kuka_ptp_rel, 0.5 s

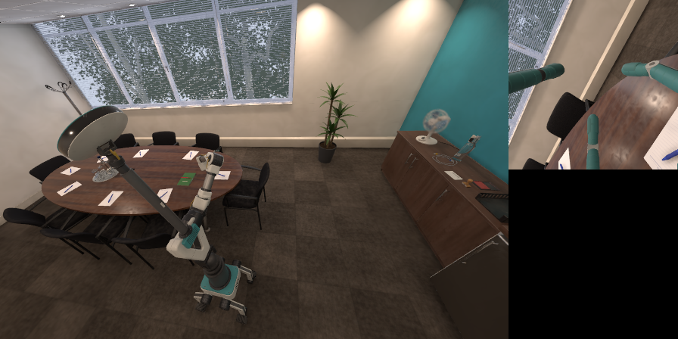R joints 37 141 -57 106 -134 60 114, 226 -918 302, -7 -96 -26, 2 26 -96, 80, tips 0 -46 199, 40 23 199, -40 23 200. Torso joints 167. Base. Camera -554 430 1298, 23 -74 -63, -97 -22 -9

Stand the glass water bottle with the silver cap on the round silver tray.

PTP_REL {A1 -0.02, A2 0.22, A3 0.19, A4 0.31, A5 0.06, A6 0.23, A7 0.04}
GRIP(79.9)
SET_base({forward -117.3, left -93.8, turn_left -6.77})
